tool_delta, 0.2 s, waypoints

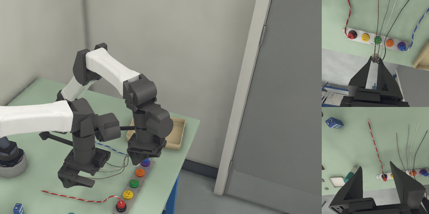R -212 835 723, -3 100 1, 30 0 95, 75. L -31 836 794, 14 98 -11, 34 6 94, 21. Camera 955, 3 62 79, 100 -5 0

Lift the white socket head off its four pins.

L494505460504490498495
